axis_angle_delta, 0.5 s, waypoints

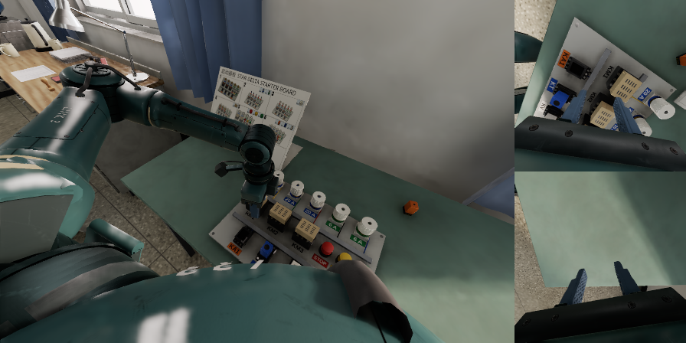R 300 -449 170, 0 1 -100, 100 0 0, 50. L 363 151 108, 0 -1 -100, 99 11 0, 50. Base. Head 25 47. Camera 102 34 548, 62 29 -73, 42 -91 0

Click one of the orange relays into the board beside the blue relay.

right position: 0.0 0.0 0.0
left position: 16.0 11.8 -0.3; rotation: -0.01 -0.01 1.00 36.1
base: 0.0 0.0 0.0
